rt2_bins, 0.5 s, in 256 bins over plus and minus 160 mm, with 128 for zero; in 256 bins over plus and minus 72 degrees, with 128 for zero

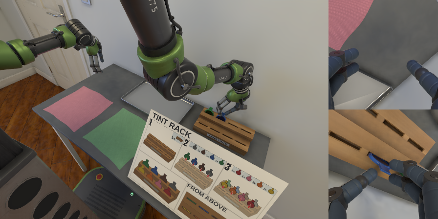R 501 -482 106, -8 19 -98, -48 85 21, 16, tips 0 -17 145, 12 17 146, -12 15 146. L 474 197 168, 17 0 -99, 89 42 16, 69, tips 0 44 146, 12 -43 147, -12 -43 147. Base. Camera -113 -402 661, 65 23 -72, 40 -91 7

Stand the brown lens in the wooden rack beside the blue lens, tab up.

0 121 126 154 128 128 109 222 128 128 129 128 128 128 128 128 128 128 128 128 128 128 128 114 128 128 128 128 128 128 128 128 128 128 128 128
